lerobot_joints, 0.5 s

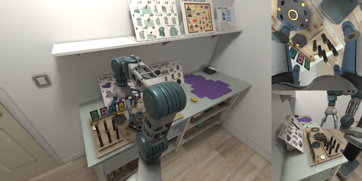R joints 46 -32 -13 110 -24 84 -75, 430 -143 281, -1 5 -100, 10 99 5, 160, tips 0 -93 158, 93 0 158, 0 93 158, -93 0 158. Torso joints 583. Base. Camera 8 107 752, 63 -52 -58, -64 -77 0
{"j1.pos": 46.2, "j2.pos": -31.6, "j3.pos": -13.3, "j4.pos": 109.8, "j5.pos": -24.2, "j6.pos": 84.0, "j7.pos": -74.6, "grip.pos": 100, "thumb_x.pos": 0.0, "thumb_y.pos": -93.3, "thumb_z.pos": 157.5, "index_x.pos": 93.2, "index_y.pos": 0.0, "index_z.pos": 157.6, "middle_x.pos": 0.0, "middle_y.pos": 93.1, "middle_z.pos": 157.6, "ring_x.pos": -93.1, "ring_y.pos": 0.0, "ring_z.pos": 157.6, "t1.pos": 583.3, "forward.pos": 0.0, "left.pos": 0.0, "turn_left.pos": 0.0}

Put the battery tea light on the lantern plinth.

{"j1.pos": 19.7, "j2.pos": -10.0, "j3.pos": -11.2, "j4.pos": 113.2, "j5.pos": -5.7, "j6.pos": 78.1, "j7.pos": -82.5, "grip.pos": 100, "thumb_x.pos": 0.0, "thumb_y.pos": -93.3, "thumb_z.pos": 157.6, "index_x.pos": 93.1, "index_y.pos": 0.0, "index_z.pos": 157.6, "middle_x.pos": 0.0, "middle_y.pos": 93.1, "middle_z.pos": 157.6, "ring_x.pos": -93.1, "ring_y.pos": 0.0, "ring_z.pos": 157.6, "t1.pos": 582.8, "forward.pos": 0.1, "left.pos": 0.0, "turn_left.pos": 0.0}
